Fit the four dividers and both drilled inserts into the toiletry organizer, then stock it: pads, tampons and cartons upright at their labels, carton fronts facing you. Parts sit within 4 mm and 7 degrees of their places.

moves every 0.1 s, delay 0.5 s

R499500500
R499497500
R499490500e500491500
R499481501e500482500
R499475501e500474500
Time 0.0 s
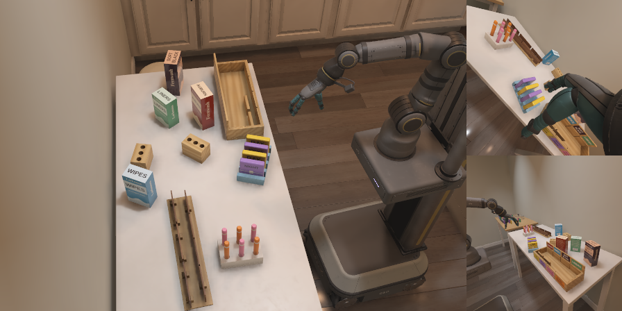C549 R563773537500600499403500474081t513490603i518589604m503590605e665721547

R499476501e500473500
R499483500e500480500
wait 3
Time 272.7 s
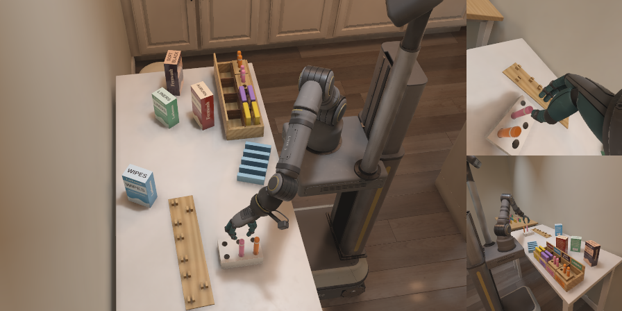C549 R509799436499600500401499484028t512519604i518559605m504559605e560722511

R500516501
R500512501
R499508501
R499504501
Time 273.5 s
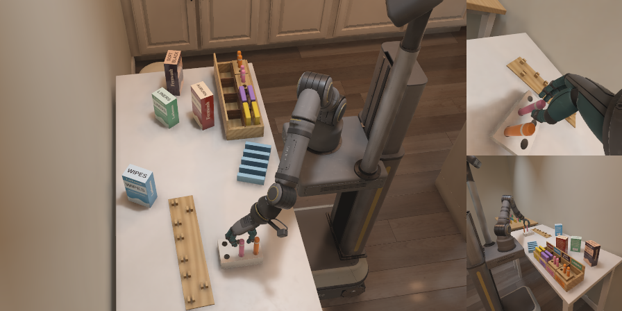C549 R509810436499600500401499484028t512519604i518559605m504559605e559725507

Rt500504500i500495500m500496500
Rt500504500i500495500m500496500
Rt500504500i500494500m500496500
Rt500504500i500494500m500496500
Ri500494500m500496500
Rt500503500i500494500m500496500
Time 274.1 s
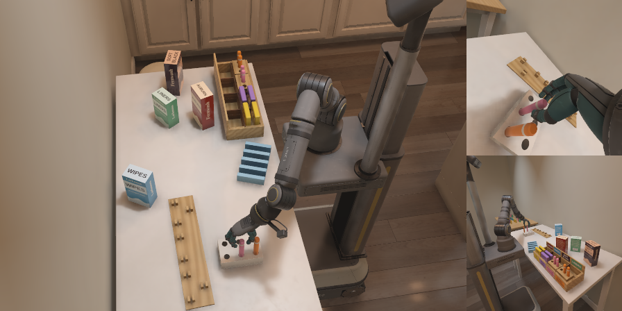C549 R509811436499600500401499484026t512520604i518558605m504559605e559725507

Rt500504500i500494499m500495500
Rt500499500i500499499m500495500
Rm500495500
Rt501504499i500497499m500500499
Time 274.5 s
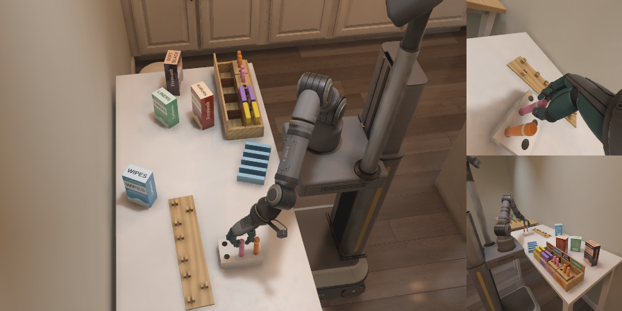C549 R509811436499600500401499484016t513524604i518552606m504554605e559725507

Rt501510498i500494499m500500499
Rt501509498i500495499m500501499
Ri499495498m500499499
Ri499494498m500498499
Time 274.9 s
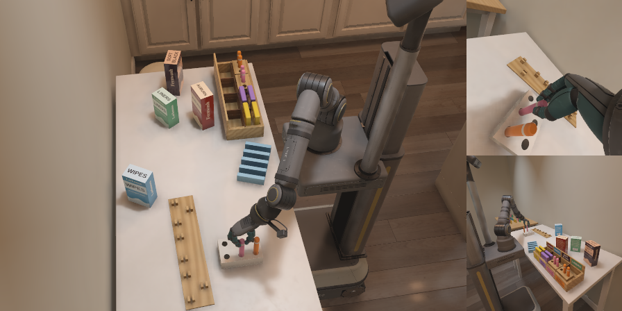C549 R509811436499600500401499484011t512524605i518548605m504549605e559725507

hold
Rt501507498
hold
Rt501508498
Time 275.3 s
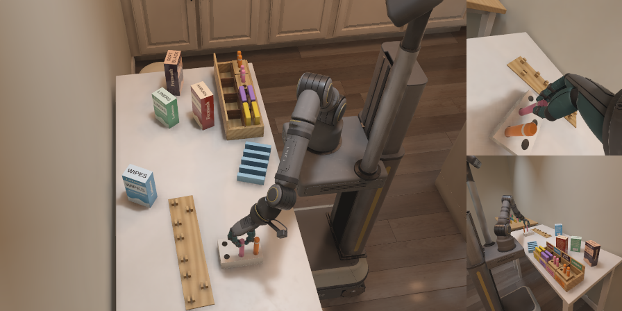C549 R509811436499600500401499484010t513526604i518547606m503550605e559725507

R500493501i500493498
R500481501
R499467501
R499458501t501509498
R498450503
R497443506i499494497
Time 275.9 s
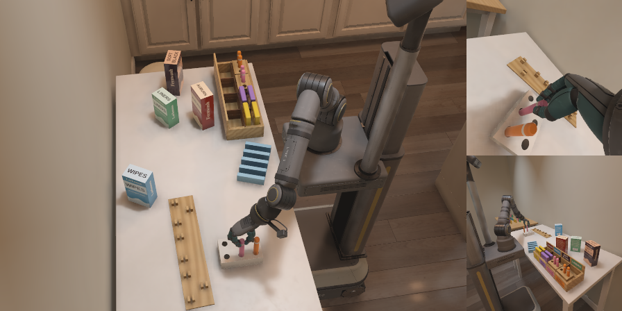C549 R509811436499600500401499484009t513526604i518547606m503549605e559725507

R492439514m500497499
R487439524
R481444535t501509497
R476451544
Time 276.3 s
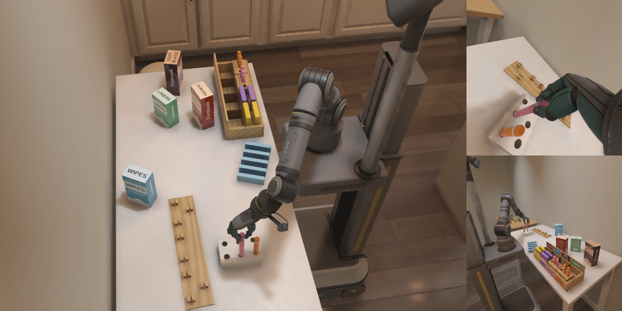C549 R509799436499600500401499484009t512527604i519546606m503549605e560721511

R472459551501501500500i499493497
R470467556
R469473559
R469479561
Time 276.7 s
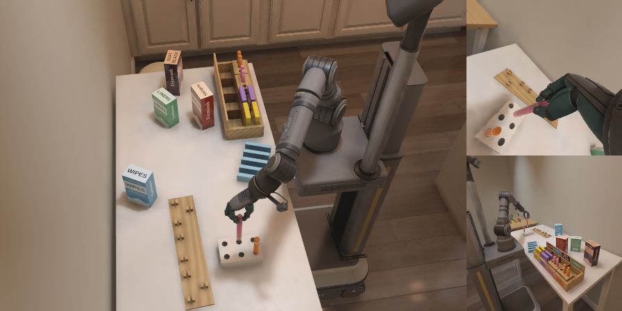C549 R506780442500600500401500484008t512527604i518546605m503549605e563716519

R469483563
R470486565
R472489566
R474492567
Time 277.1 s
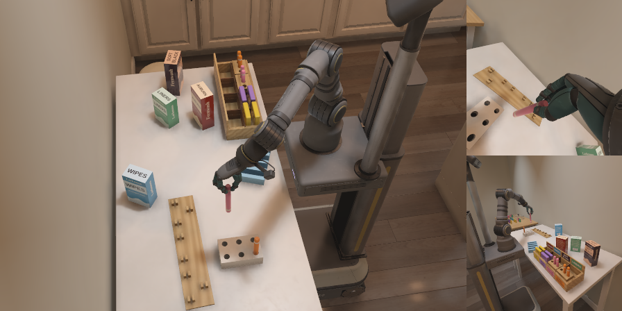C549 R497768459500600500401500485008t512527604i518546605m503549605e568712530

R476494567
R478496569
R481497570
R485497571
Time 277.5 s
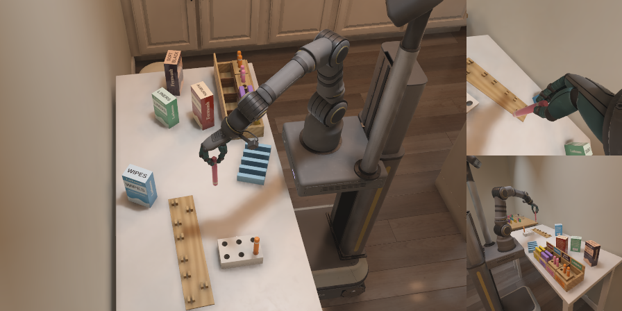C549 R487763480500600500401500485008t512527604i518546605m503549605e572710537

R489498571
R493499571
R496500571501501500500
R500500572
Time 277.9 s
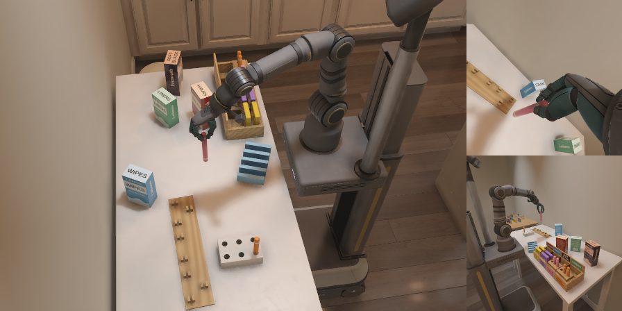C549 R480761502500600500401500485008t512527604i518546605m503549605e576710541

R505500572
R509500571t503509498
R513501570
R516501569
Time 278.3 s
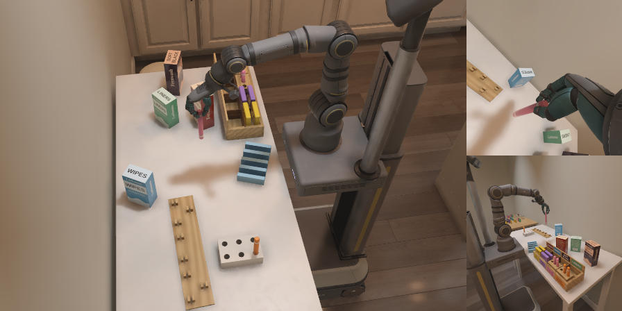C549 R477761525500600500401500485008t512527604i518546605m503549605e579709545

R520502568
R523503568
R525504566
R527506566
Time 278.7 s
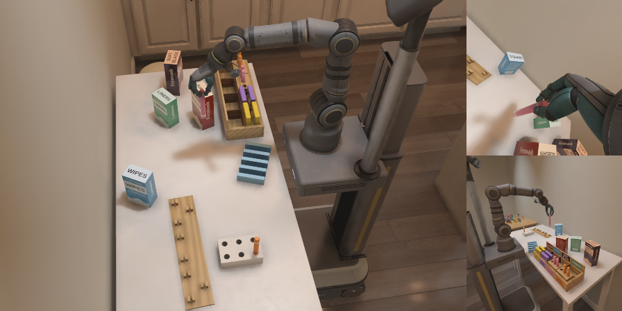C549 R479761548499600500401499485008t513527604i518546605m503549605e582710547

R529507564
R531509563
R533512562
R534516560
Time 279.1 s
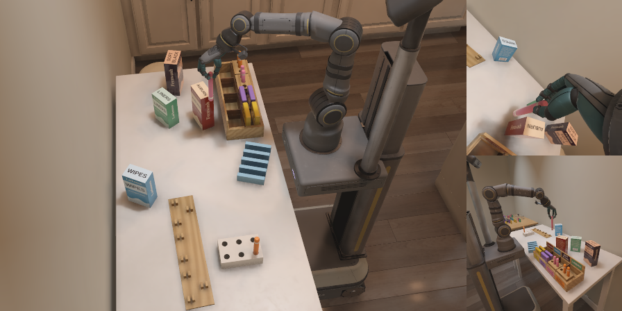C549 R486762570499600500401499485008t513527604i518546605m503549605e585710549

R534520558
R534525556500500499500
R531531552
R528539546t501509497
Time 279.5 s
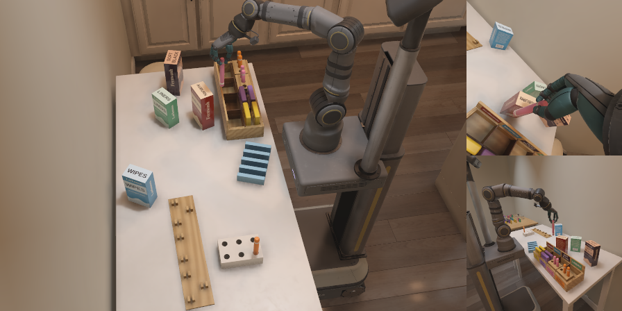C549 R495764588499600500401499485008t513527604i518546605m503549605e584710550

R522542536
R516543525
R509538515
R504531507
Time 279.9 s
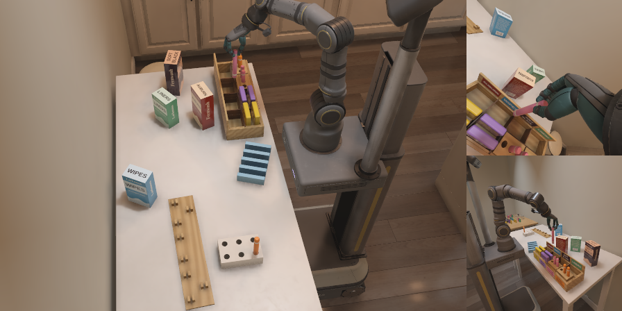C549 R507772609499600499401499485008t513527604i518546605m503549605e572710550

R501521503
R500511501
hold
hold
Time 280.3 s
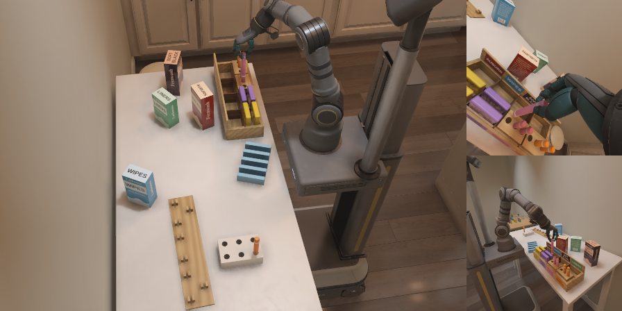C549 R513785619499600500401499485008t513527604i518546605m503549605e559714555

hold
hold
hold
hold
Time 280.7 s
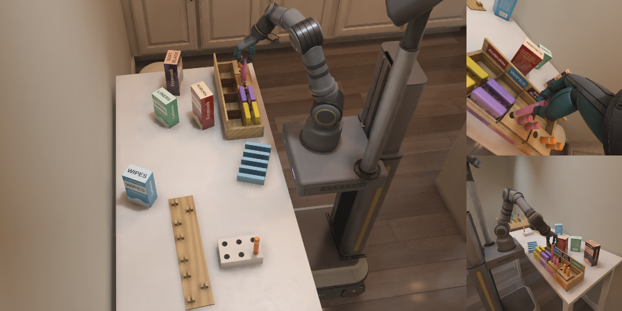C549 R514791620499600500401499485008t513527604i518546605m503549605e557715556

R499500499
hold
hold
R500500499
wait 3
R499501500
R499503499501500499500
R499505499
R499505499502500499500
R499506499
R499506499
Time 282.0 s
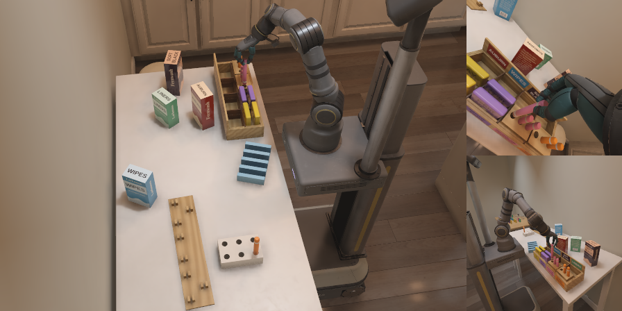C549 R514791620499600500401499485008t513527604i518546605m503549605e557715556

R499507499
R499508500
R500508500
R500508500
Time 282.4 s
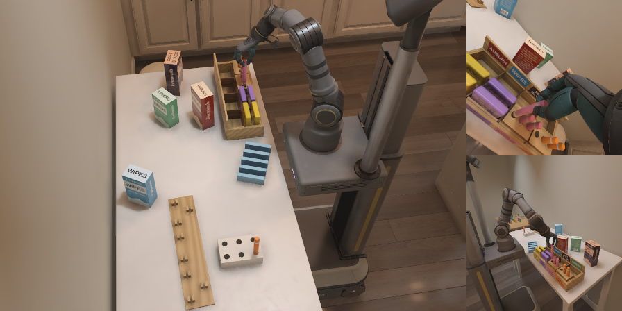C549 R514792619500600502401500485008t513527604i518546605m503549605e557715556

R500507500
R499507500
R499507500
R499507500t500509498m501497499e493504500
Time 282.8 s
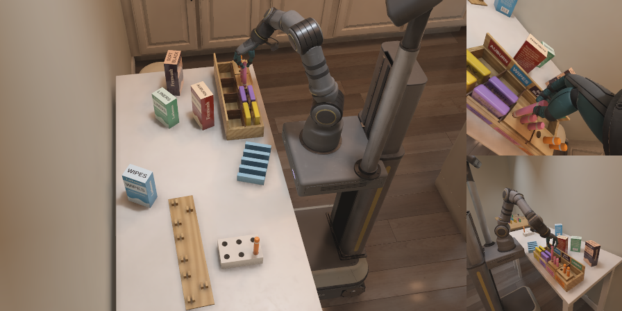C549 R514795619500600502401501485008t513527604i518546605m503549605e556716556

R500507500e493504500
R499507500e493503501
R500508500
R500508500
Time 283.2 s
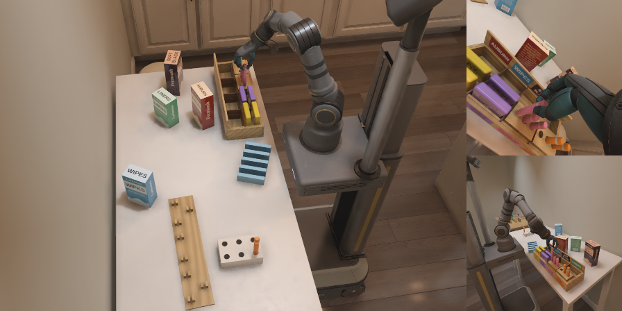C549 R514797619500600502401501485008t513527604i518546605m503549605e555716557

R500508500
R499507499
R499507500
R499507500
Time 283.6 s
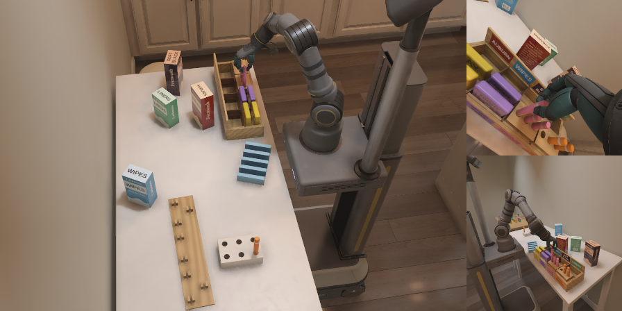C549 R514800619500600502401501485008t512527604i518545605m504549605e553717557

R499508500
R499508500t502509497
R500508500
R500507500
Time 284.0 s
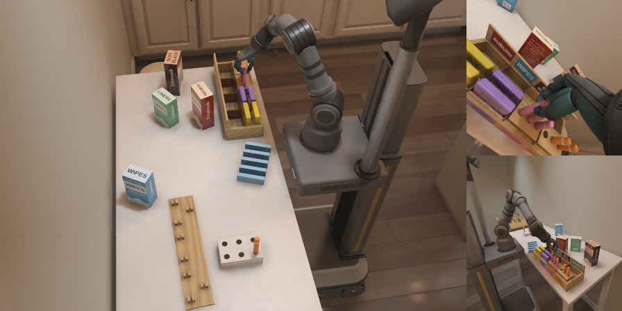C549 R514802619500600502401501485008t512527604i518545605m504549605e552718558

R500507500
R499507500
R499508500
R499508500
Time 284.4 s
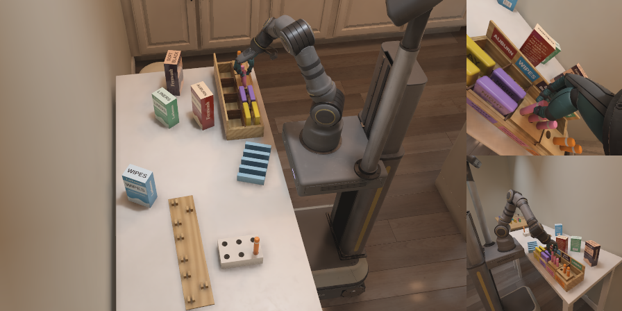C549 R514805619500600502401501485008t512527604i518546605m504549605e551719559

R500508500
R500507499
hold
hold
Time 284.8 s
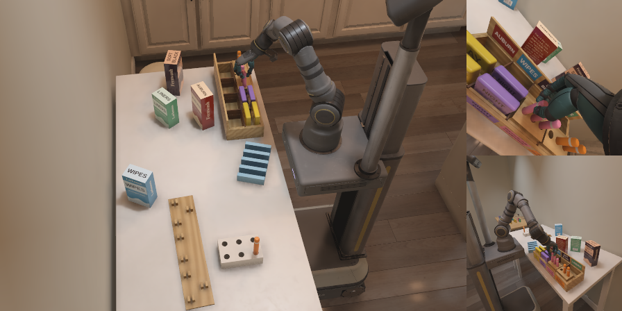C549 R514807619500600502401501485008t512527604i518546605m504549605e549719560

hold
R499500500
Rt503509498i499494498
hold
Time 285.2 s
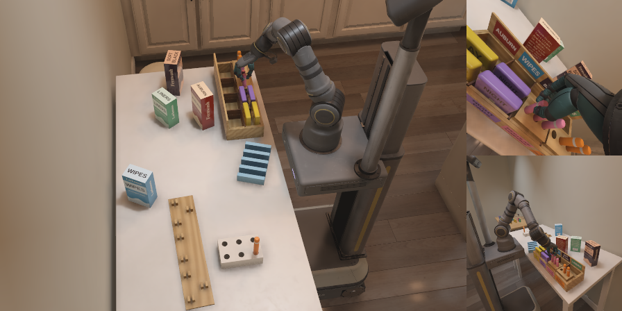C549 R514810619500600502401500486008t512527604i518545605m504549605e549720560

hold
hold
Rm500498499
Rt501504499i500497499m500499500
Rt500499500i500501500m500501500
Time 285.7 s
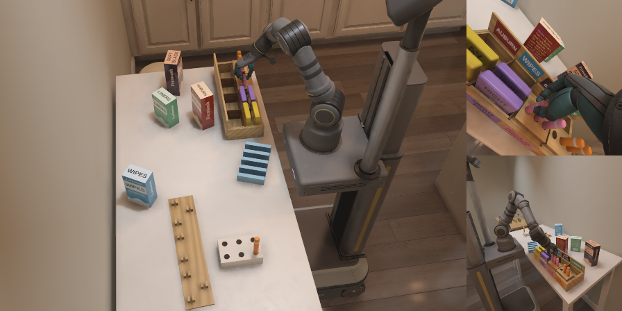C549 R514810619500600502401500485008t513527604i518546605m504549605e549720560

hold
Rt500498500i500502500m500502500
Rt500498500i500503500m500502500
Rt500496500i500504500m500504500
Rt500495500i500510500m500506500
Rt500497500m500506500
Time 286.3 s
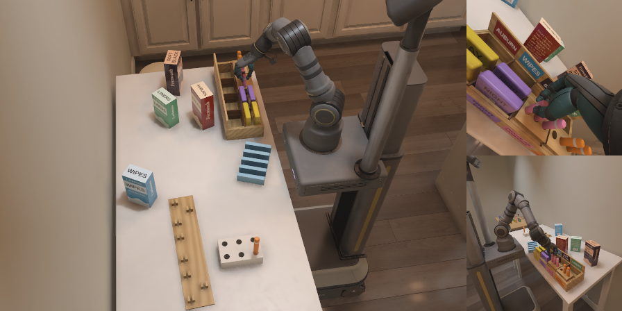C549 R514810619500600502401500485010t513526604i518546605m504550605e549720560

hold
hold
hold
hold
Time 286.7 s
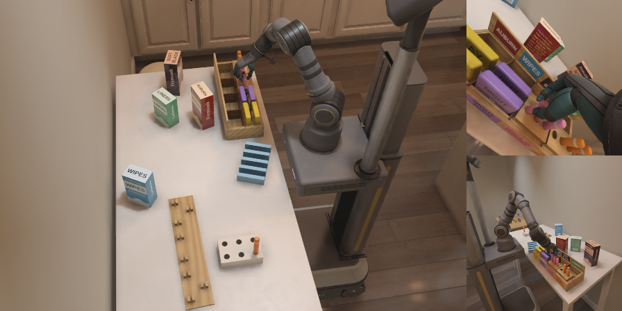C549 R514810619500600502401501485017t512522605i518550605m504553605e548720560

Ri499500500
hold
hold
R500487500t500499500i500502500m500501500
R499475500
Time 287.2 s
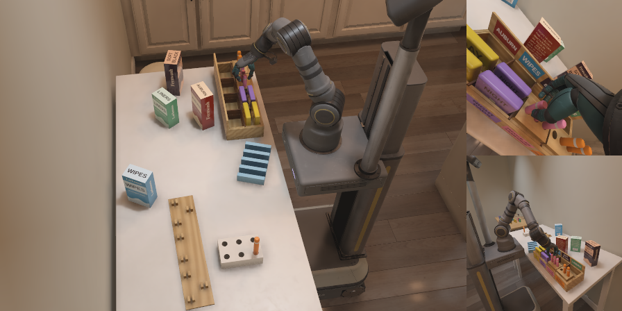C549 R514810619500600502401500485025t512520605i518558605m504558605e548720560

R498466498m500501500
R496464494
R490466483
R483468472
R476473458
R471478448
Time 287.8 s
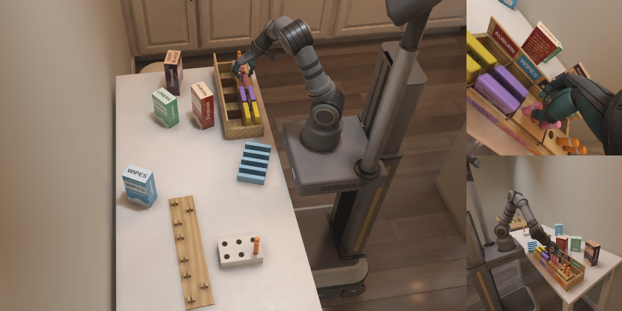C549 R514804619500600502401500485027t512519605i518560605m504559605e551718558

R468483442
R467487439
R467489438
R468491437
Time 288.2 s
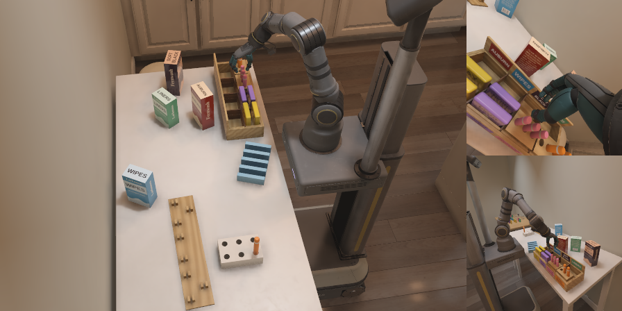C549 R509793612500600502401501486028t512519604i518560605m504559605e561713552

R470493436
R472494435499500501500
R474495434
R476496433
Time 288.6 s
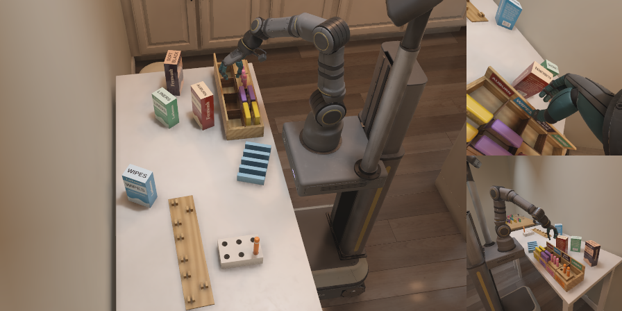C549 R501789595501600502401501485028t512519604i518560605m504559605e574710550

R479497432
R481498431
R485498431
R488499430
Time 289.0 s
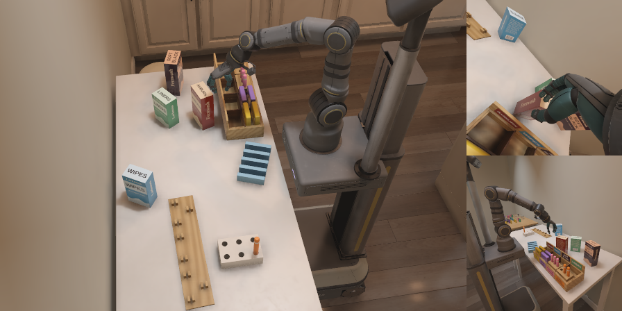C549 R491787574501600502401501485028t512519604i518560605m504559605e581710550

R493499430
R497499429498499501500
R501498429
R505498429
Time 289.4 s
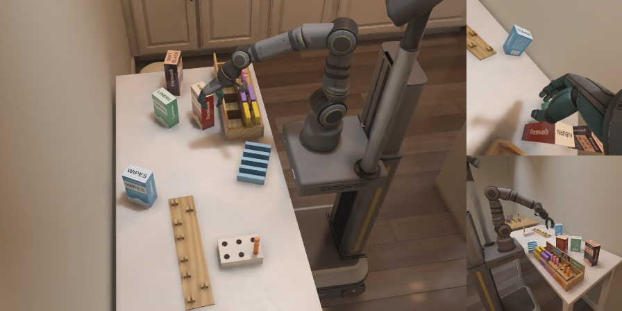C549 R484786549501600502401501485028t512519604i518560605m504559605e581710547

R509499430
R513500431
R517500432
R520500433
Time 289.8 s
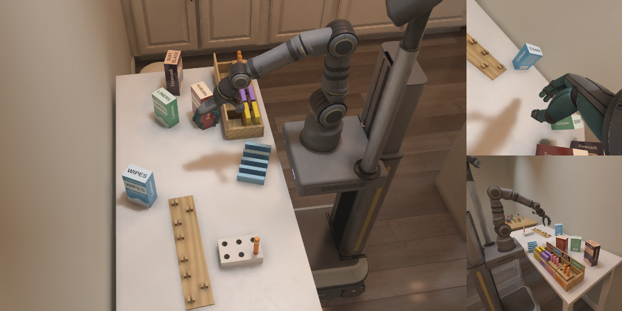C549 R482786526500600501401500485028t512519604i518560605m504559605e579709544

R523501434
R526501435
R528502436
R531502437498500500500
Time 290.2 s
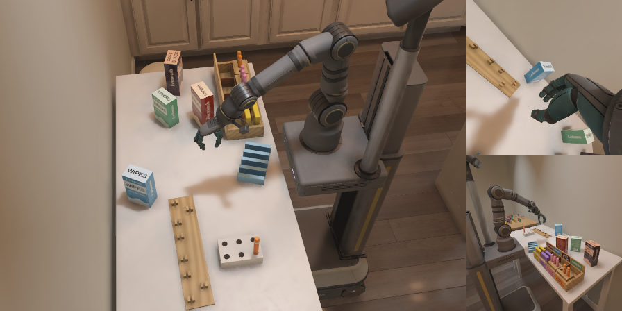C549 R486785503500600501401500485028t512519604i518560605m504559605e577710541

R532503438
R534505439
R535507440
R536509441
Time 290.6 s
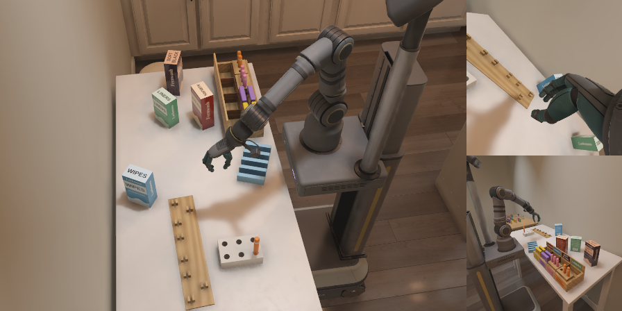C549 R494786482500600501401500485028t512519604i518560605m504559605e574710537

R535513444
R533516448
R528521457
R522523467
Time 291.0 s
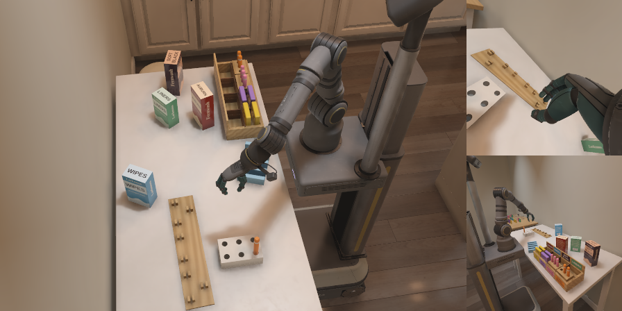C549 R505787461500600500401500485028t512519605i518560605m504559605e568712531

R514523479
R507519488
R503513496
hold
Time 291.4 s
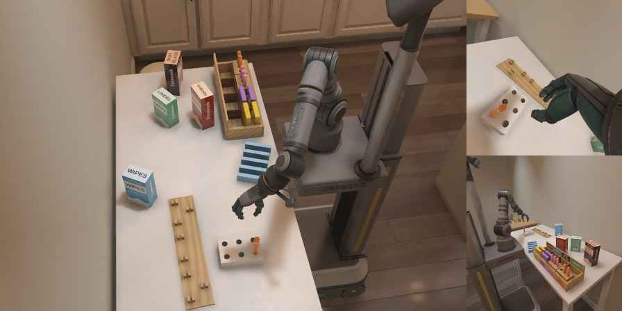C549 R516792443500600500401500485028t512519604i518560605m504559605e563716520

hold
hold
R499499501
hold
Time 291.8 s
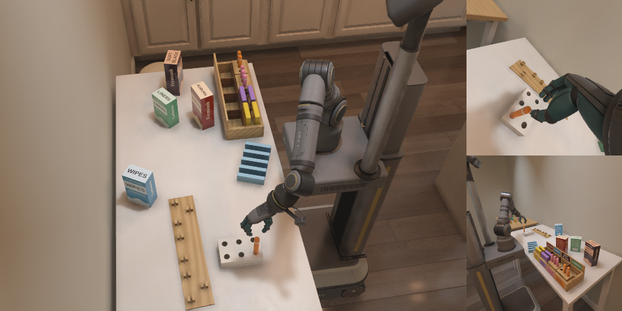C549 R520799438499600500401499485028t512519605i518560605m504559605e560719515

hold
hold
R499499502
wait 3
R500509502500500499500
R500518502
R500524502
